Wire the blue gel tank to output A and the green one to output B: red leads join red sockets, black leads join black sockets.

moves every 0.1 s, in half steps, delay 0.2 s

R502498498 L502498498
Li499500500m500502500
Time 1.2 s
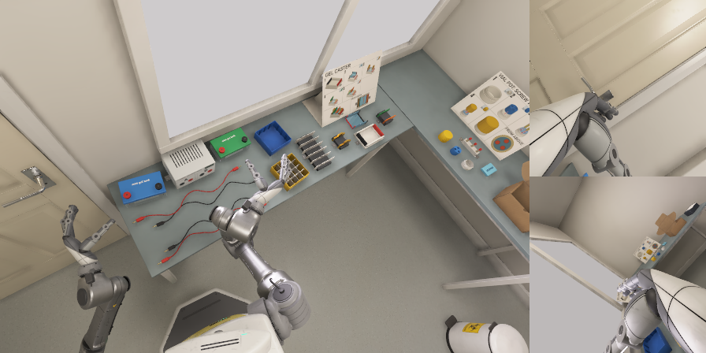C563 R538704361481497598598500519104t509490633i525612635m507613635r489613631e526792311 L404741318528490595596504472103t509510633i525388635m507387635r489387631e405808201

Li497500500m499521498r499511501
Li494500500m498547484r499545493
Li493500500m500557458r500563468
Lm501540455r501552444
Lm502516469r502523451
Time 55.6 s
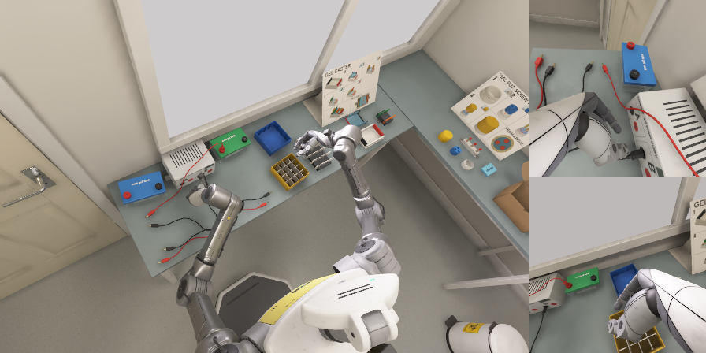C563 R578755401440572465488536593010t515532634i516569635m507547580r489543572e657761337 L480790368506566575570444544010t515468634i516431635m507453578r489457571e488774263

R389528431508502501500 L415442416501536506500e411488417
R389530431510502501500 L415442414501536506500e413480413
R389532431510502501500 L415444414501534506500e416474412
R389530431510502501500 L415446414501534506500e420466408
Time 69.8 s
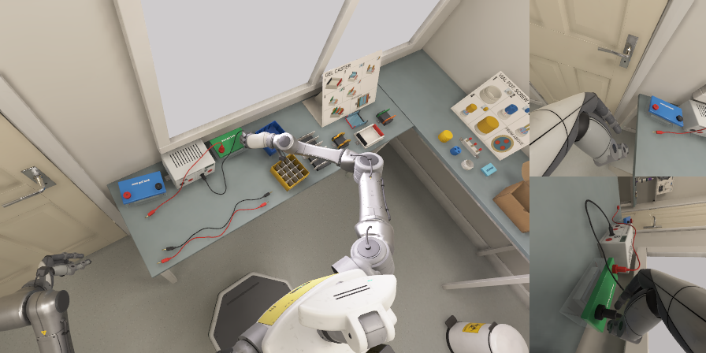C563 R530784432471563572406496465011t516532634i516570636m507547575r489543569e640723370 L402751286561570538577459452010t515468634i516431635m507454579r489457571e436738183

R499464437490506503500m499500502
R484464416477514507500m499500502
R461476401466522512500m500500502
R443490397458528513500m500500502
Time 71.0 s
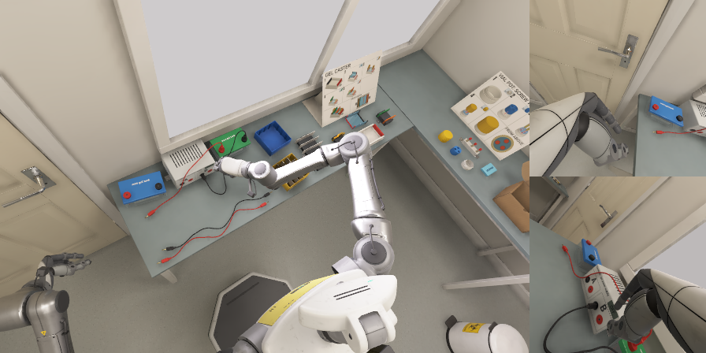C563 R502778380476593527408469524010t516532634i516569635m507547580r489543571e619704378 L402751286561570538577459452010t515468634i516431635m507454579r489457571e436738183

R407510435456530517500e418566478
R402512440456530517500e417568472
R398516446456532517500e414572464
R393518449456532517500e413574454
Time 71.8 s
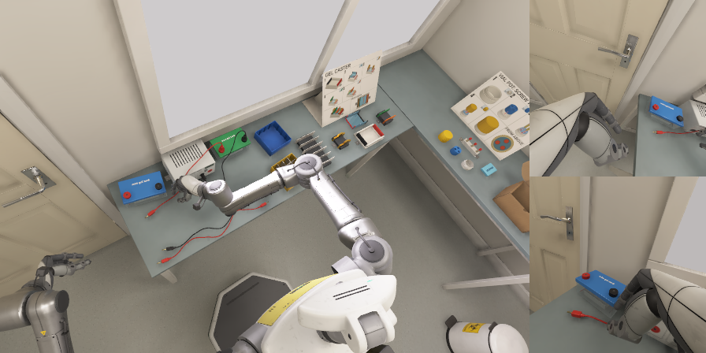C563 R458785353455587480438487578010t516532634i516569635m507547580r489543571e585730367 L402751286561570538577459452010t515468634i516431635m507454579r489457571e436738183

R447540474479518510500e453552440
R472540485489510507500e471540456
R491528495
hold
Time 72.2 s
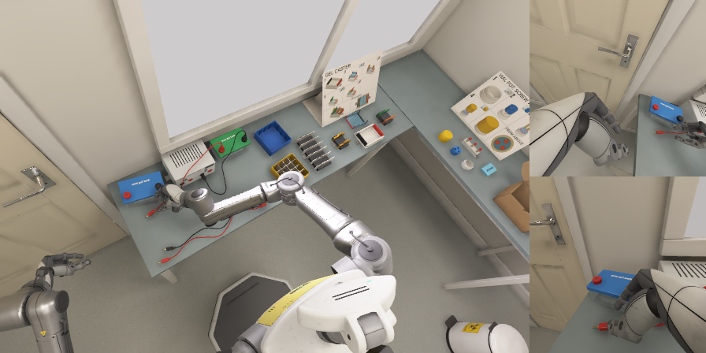C563 R443793346446578469451501587010t516532634i516569635m507547580r489543571e571742354 L401751286561570538577459452010t515468634i516431635m507454579r489457571e436738183

hold
hold
hold
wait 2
R504498502
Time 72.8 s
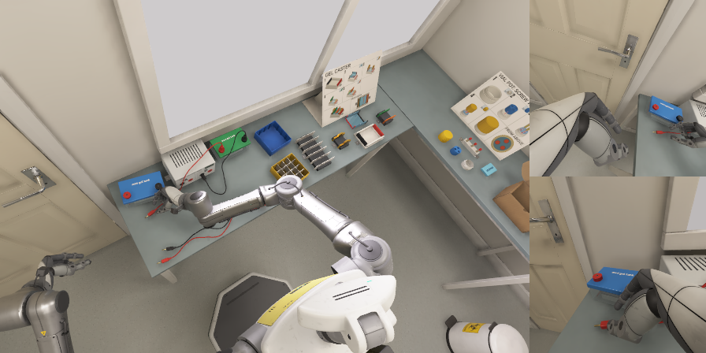C563 R442795346444577469452500588010t516532634i516569635m507547580r489543571e570745351 L402751286561570538577459452010t515468634i516431635m507454579r489457571e436738183

hold
hold
hold
R491516493505502493500
R481534488508502483500
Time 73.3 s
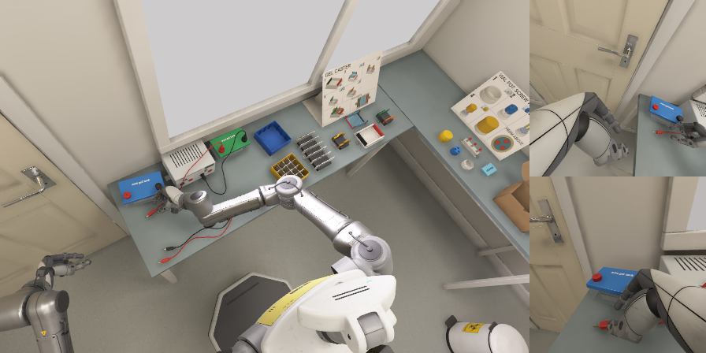C563 R442795346444577469452500588010t516532634i516569635m507547580r489543571e570745351 L402751286561570538577459452010t515468634i516431635m507454579r489457571e436738183

R478542485510502481500
R481538488510500487500
R489534491505500493500
R497526494e480504480
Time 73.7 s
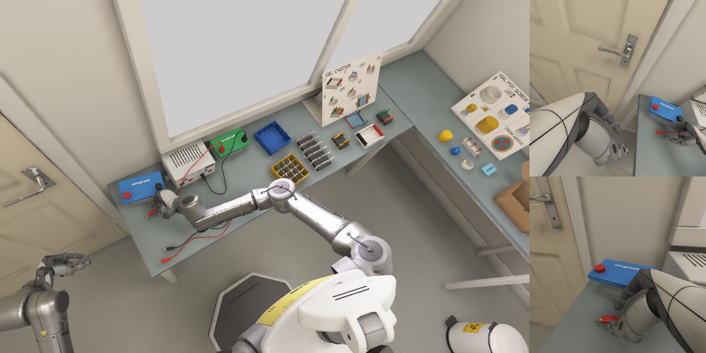C563 R438803344452584474453500588010t516532634i516569635m507547580r489543571e563745346 L401751286561570538577459452010t515468634i516431635m507454579r489457571e436738183

R502514496e487500488
hold
hold
R502498498
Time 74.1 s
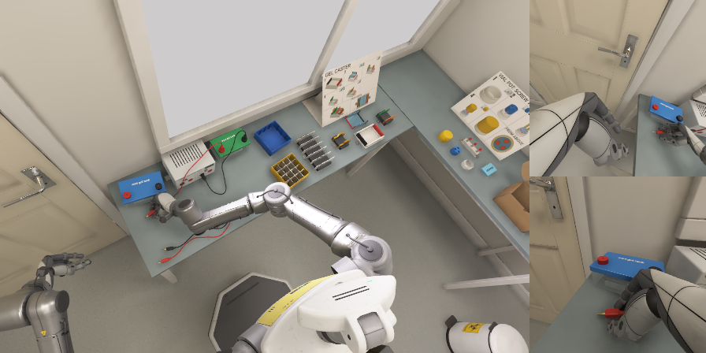C563 R437807343454585475453500588010t516532634i516569635m507547580r489543571e559745343 L402751286561570538577459452010t515468634i516431635m507454579r489457571e436738183

hold
Rt500499501
Rt500502500i500497500
R502494498t501504500i501496500
Rt501505500i501496500
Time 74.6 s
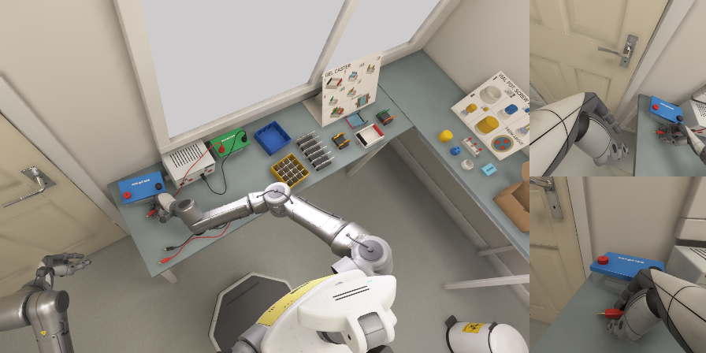C563 R437807343454585475453500588010t516532634i516569635m507547580r489543571e559745342 L402751286561570538577459452010t515468634i516431635m507454579r489457571e436738183

Ri501496500
Rt500503500i500496500
Rt501504500i500498500
Rt501510497i501491497m500500499
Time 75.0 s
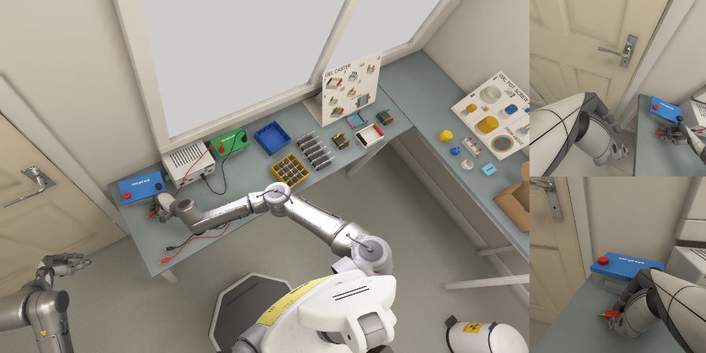C563 R437807343454585475453500588003t516537634i517565636m507547580r489543571e559745343 L402751286561570538577459452010t515468634i516431635m507454579r489457571e436738183

Rt502523491i504477490m500500497r500500497
Rt504535482i507465481m500500496
Rt504535482i507465481r500500497
R502496500t504535482i507464480m500500497r500500497
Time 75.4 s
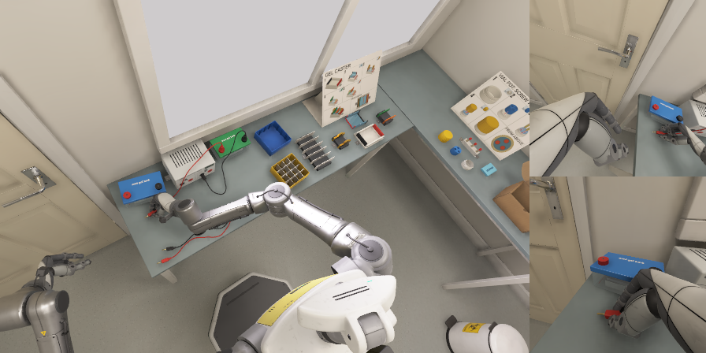C563 R437807343454585475453500588000t517540634i517563635m507547578r489543569e559745343 L402751286561570538577459452010t515468634i516431635m507454579r489457571e436738183

R507482495t504534483m500500497r500500497
R514462487t504534483i507464480m500500497r500500497
R532444488498510502500t504534483m500500497r500501497
R551434494492522503500t504534482m500500497r500501497e537496532
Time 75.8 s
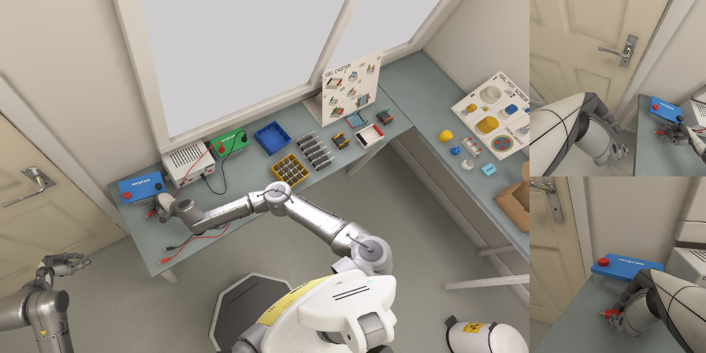C563 R437805342454585475453500588000t517541634i518563635m507547574r489543565e559745343 L402751286561570538577459452010t515468634i516431635m507454579r489457571e436738183

R572442508485536506500t504534482m500500497r500501497e553510530
R584460524483546508500t504534482m500500497r500501498e560526521
R589476534481550510500t503534483m500501497e563538509
R588480536479552510500t503534483r500502499e560538503
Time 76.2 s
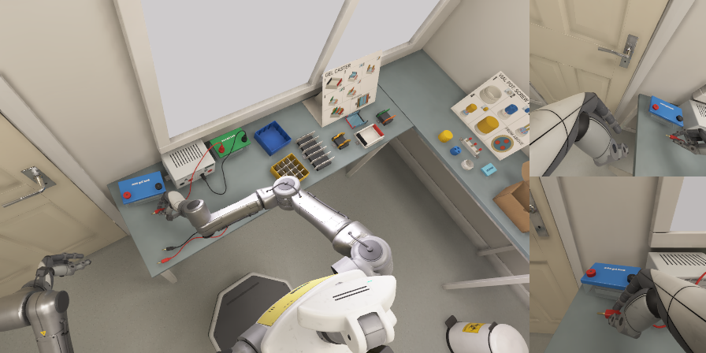C563 R448793343447582479470505595000t517541633i517563635m507547571r489545562e568745350 L402751286561570538577459452010t515468634i516431635m507454579r489457571e436738183

R588480538479554510500t503534483e555536496
R586484540481554510500t503534483e551536494
R583488546481554510500t503534483e546534489
R581492548479554510500t503534483e541540479
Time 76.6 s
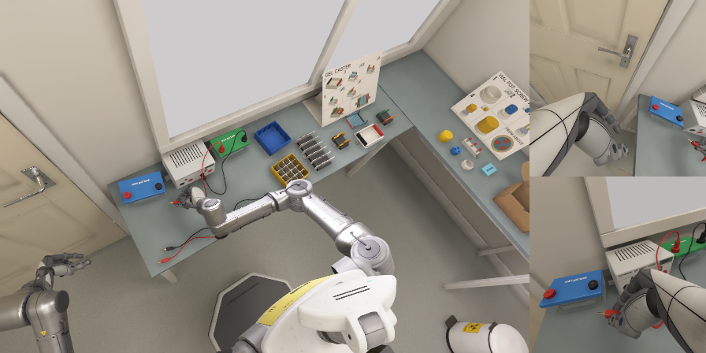C563 R466788351435575489506519598000t517541633i517563635m507548568r489547560e581753351 L402751286561570538577459452010t515468634i516431635m507454579r489457571e436738183

R577496551479554510500t503534483e536560454
R574500555481554508500t503534483e526570435
R574502559481554508500t503534483e513568425
R572506561481554510500t503534483e505556426
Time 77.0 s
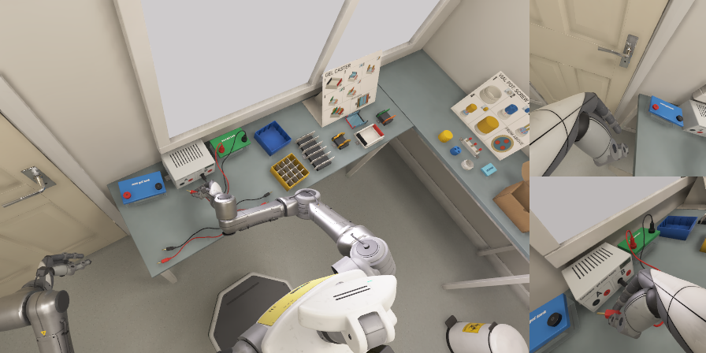C563 R482787362428570505539535585000t517541633i517563635m507548568r489547560e591762346 L402751286561570538577459452010t515468634i516431635m507454579r489457571e436738183

R569512562481554510500t503534483e500540444
R566516560481554508500t503534483e493526457
R547528548483548506500t503534483e484518464
R524546533487540507500t503534483
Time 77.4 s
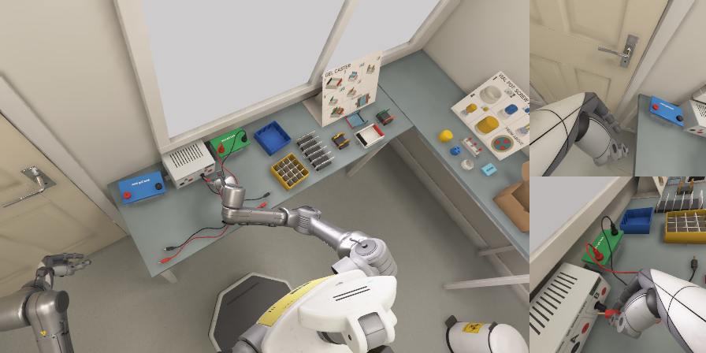C563 R496788375429567522564549560000t517541633i517563635m507548568r489547560e594774333 L402751286561570538577459452010t515468634i516431635m507454579r489457571e436738183

R508556521491530505500t503534483
R499554512494524503500t503534483
R497534506496514502500t503534483
R500514502498506502500t503534483
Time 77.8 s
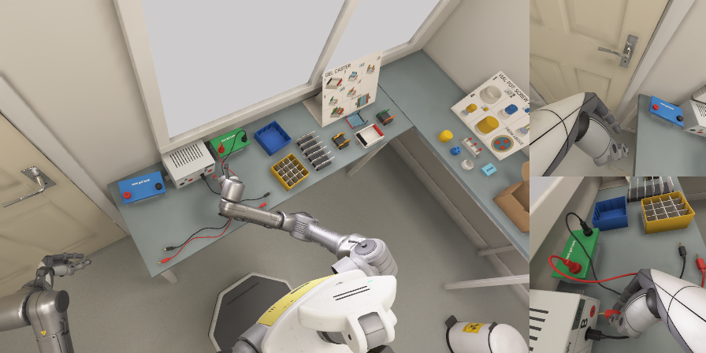C563 R500798382433566533574556537000t517541633i517563635m507548568r489547560e591777326 L402751286561570538577459452010t515468634i516431635m507454579r489457571e436738183

Rt504536482
Rt504536482
Rt504536482i507463480
R498498504t504535482
R493498511498500500500t504535482
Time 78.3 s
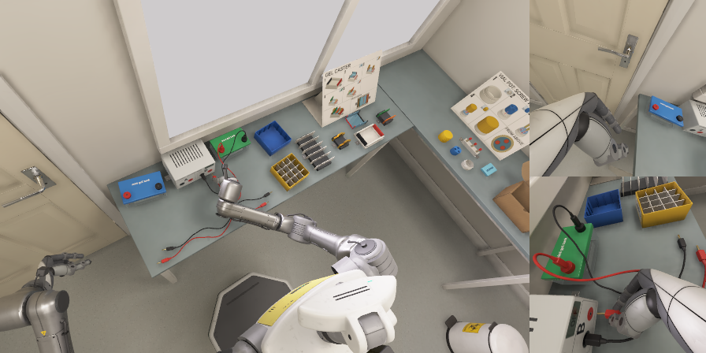C563 R500801383434566535575557533000t517541633i517563635m507548568r489547560e590777324 L402751286561570538577459452010t515468634i516431635m507454579r489457571e436738183

R490496517t504535482
R492498515t504535482
R494498515t504535482e488488515
R494496513t504535482e490488515
